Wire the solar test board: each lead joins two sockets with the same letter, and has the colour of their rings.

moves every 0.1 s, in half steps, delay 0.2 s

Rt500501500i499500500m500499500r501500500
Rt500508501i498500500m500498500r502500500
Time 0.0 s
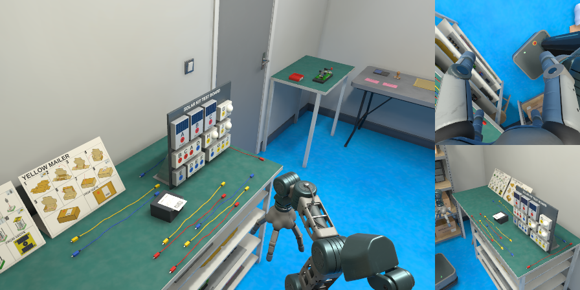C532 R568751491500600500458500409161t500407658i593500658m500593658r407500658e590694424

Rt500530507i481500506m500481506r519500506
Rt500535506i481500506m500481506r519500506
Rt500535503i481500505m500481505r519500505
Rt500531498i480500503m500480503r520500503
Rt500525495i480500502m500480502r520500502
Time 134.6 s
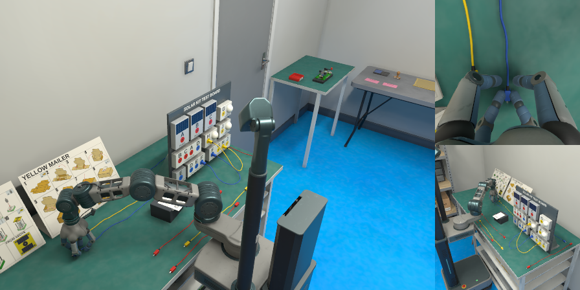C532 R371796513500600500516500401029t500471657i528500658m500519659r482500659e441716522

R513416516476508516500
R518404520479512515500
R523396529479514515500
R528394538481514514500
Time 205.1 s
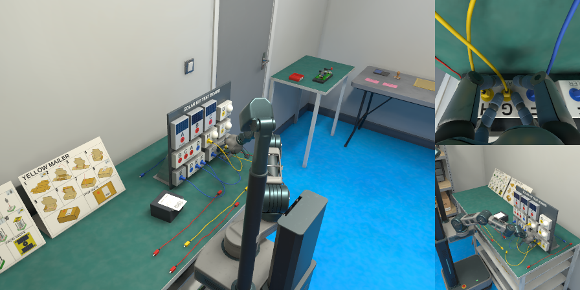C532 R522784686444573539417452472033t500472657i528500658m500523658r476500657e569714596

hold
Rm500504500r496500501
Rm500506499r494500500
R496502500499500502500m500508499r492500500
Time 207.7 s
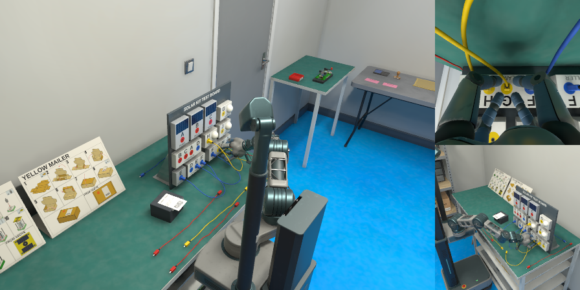C532 R524782684432556548427441465029t500474658i527500658m500522658r478500658e578717592

Rt500504499i492500500
Rt500504499i491500499
Rt500504499i490500498
Rt500504498i488500496
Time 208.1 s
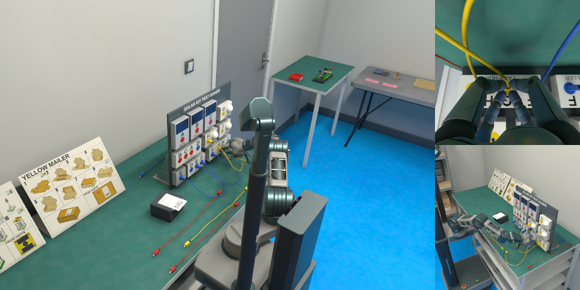C532 R524782684432556548427441465011t500486658i517500659m500516658r484500658e578717592

Ri486500494
Rt500503497i483500492
Rt500503497i483500491
Rt500503497i483500491
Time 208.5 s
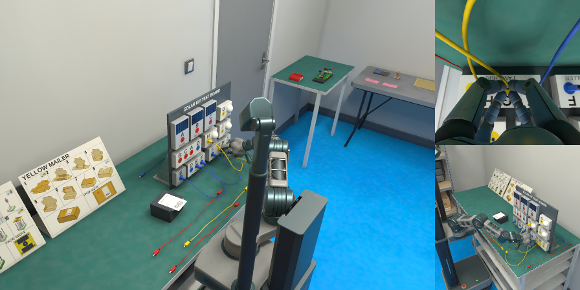C532 R524782684432556548427441465010t500487658i514500660m500516658r484500658e578717592

hold
R499498502
R498496504
R498492506
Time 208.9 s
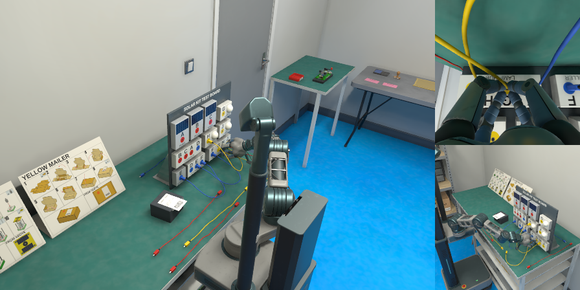C532 R524781684432556548427441465011t500486656i512500659m500516658r483500658e578717592

R496494505
R492496503
R490498504t500501502i497500498r502500499
Rt500502503i496500497r503500498
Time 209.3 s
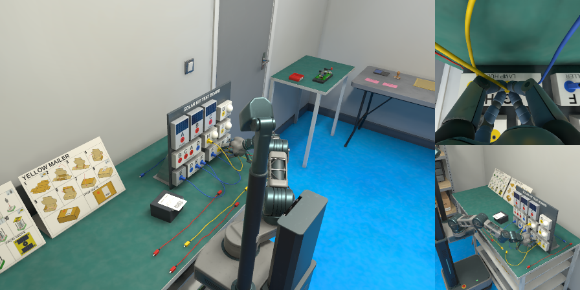C532 R524780685432556548427441465012t500486656i511500659m500516658r483500658e578717592

R490500504t500503503i495500496r504500497
Rt500504501i493500496r505500497
Rt500505498i491500495r505500497
Rt500505495i489500495
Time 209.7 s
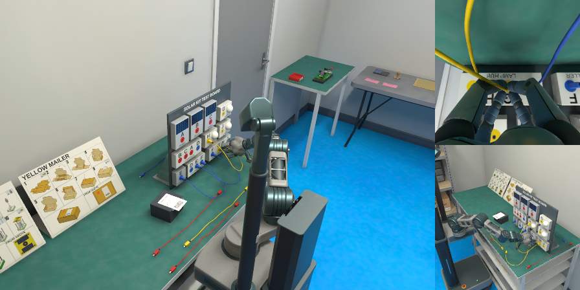C532 R524780685432556548427441465012t500486660i512500658m500516658r484500657e577717592

hold
R488502502
R486504503t500501498i498500501r498500503
R481504505t500501497i497500501m500500499
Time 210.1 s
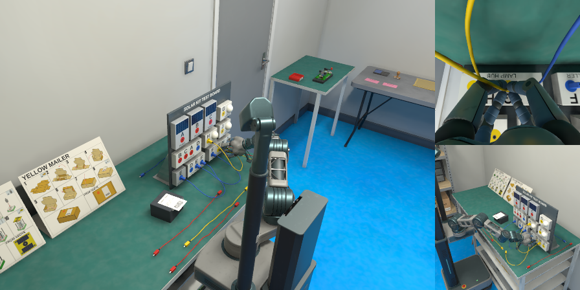C532 R524780685432556548427441466011t500486659i511500657m500516658r485500656e577717592

R478504506t500502497i496500500
R475502509t500505497i495500500
R474502511t500507498i494500499r502500500
Rt500509498i494500497r503500498
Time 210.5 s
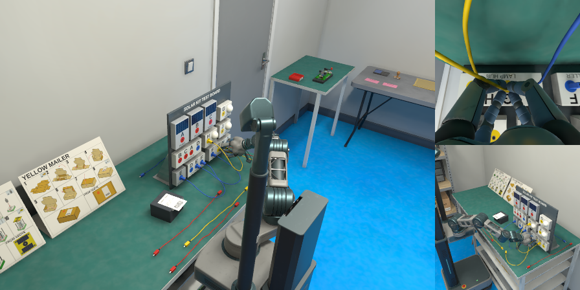C532 R524780685433556548427441466013t500484657i510500658m500516657r483500659e577717592

R474500511
hold
R474500511t500502499i498500498m500500501r502500498
Ri496500498r502500498
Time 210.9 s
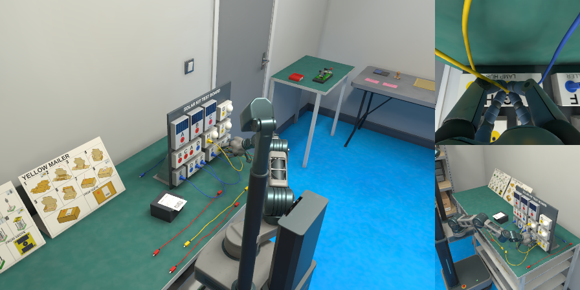C532 R524781685433556548427441466012t500485658i511500658m500516657r483500658e577717593

Rt500503498i494500497r503500497
Rt500505497i492500497
R477498508t500506497i489500497
Rt500507497i491500498r503500500
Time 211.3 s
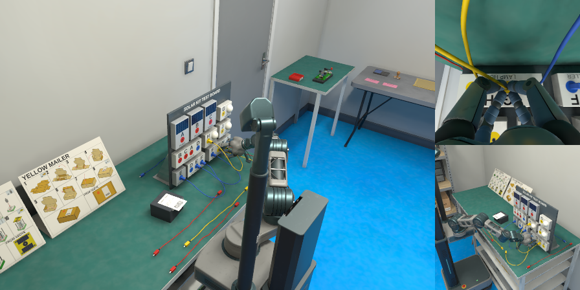C532 R523781685433557548426441466012t500485658i512500658m500516658r484500657e576717593

hold
R475494509
hold
hold
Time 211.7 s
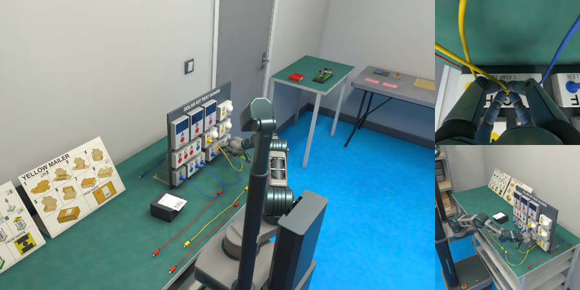C532 R523781685433557548427441466012t500485658i512500659m500516658r484500657e576717593

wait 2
R482494506
R492492503
R500494500
R506494496
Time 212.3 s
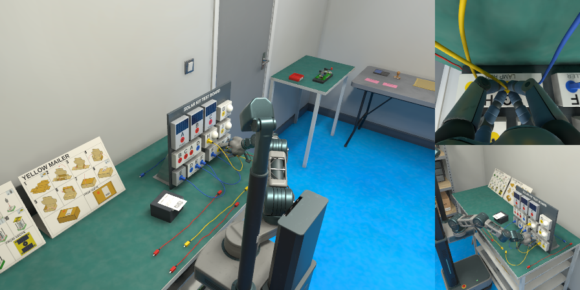C532 R523781685433557548426441466012t500485658i512500659m500516658r485500657e576717593

R504494495
R504494495t500503499i496500497r499500501
Rt500504499i498500498r498500501
R505496498t500506498r497500501
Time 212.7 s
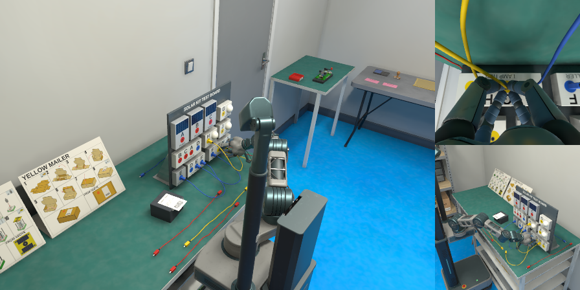C532 R523780685432556548427441465013t500485658i512500660m500516658r485500657e577717592

Rt500509496i496500497r499500500
Rt500511494i494500496
Rt500496497i508500500m500508500r492500500
R503496497t500489498
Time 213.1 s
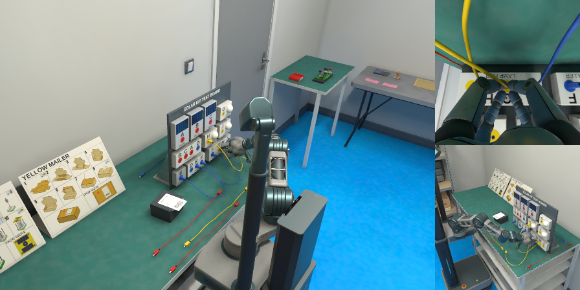C532 R524780685432555548427441465012t500485659i513500659m500516658r483500658e577717592

Rt500489497m500508499r492500499
R497502497t500485500i508500499m500508499r492500499
Rt500492502i508500500m500507500
Rt500498502i507500499
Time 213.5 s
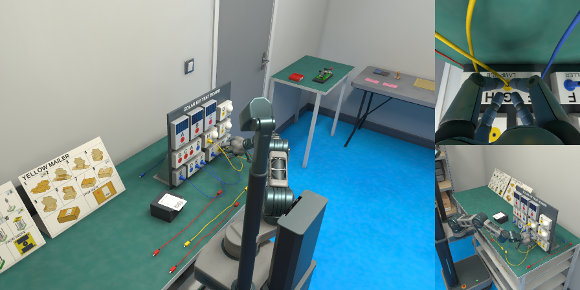C532 R525779684432555548427441465028t500476656i520500659m500523658r476500658e578716592

hold
Rt500502500
Rt500501500m500501500
Rt500501500
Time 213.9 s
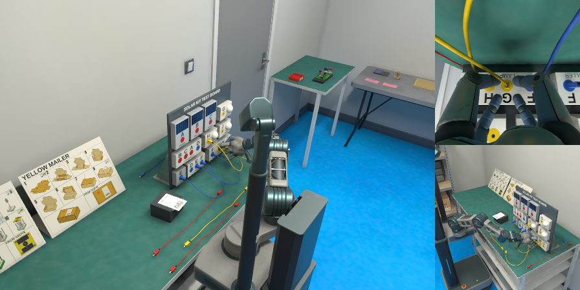C532 R524780684432556548427441465040t500470657i528500658m500530657r470500657e578716592

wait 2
R512482492493508491500
R522462483484516480500
R533440473481518477500
R541434469480520476500
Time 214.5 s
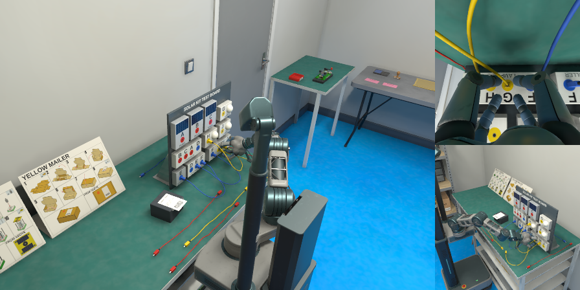C532 R526778684436560548424443470040t500471657i529500658m500530658r470500657e577714591

R551424465478520475500
R554412460477518477500e496444453
R552408453477518477500
R547408446478518480500
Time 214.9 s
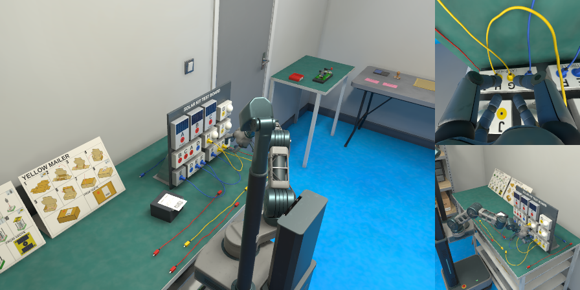C532 R535764676454576546412454489040t500471657i529500658m500530658r470500657e575699581

R530410434479514483500
R515416424479512483500
R496426416480510485500
R480434409483508489500
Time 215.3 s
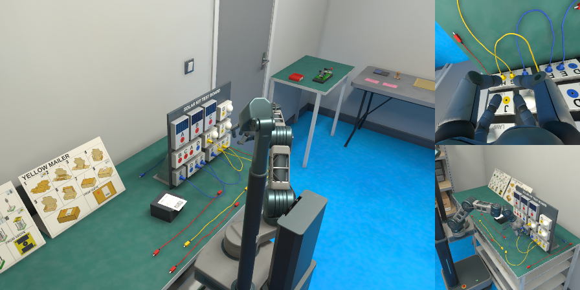C532 R544745664470587539406465505040t500471657i529500658m500530658r470500657e574688571

R467444404487508490500
R458454402488506493500
R448464402490504494500
R438474405493504497500
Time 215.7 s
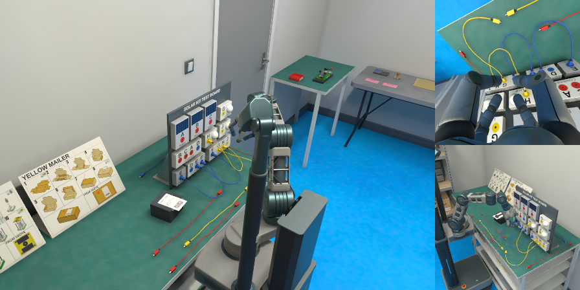C532 R540732645479593531405474515040t500471657i529500658m500530658r470500657e570680558

R428486407494506498500
R423494409498506499500
R417504418502508501500
R415508423504510502500
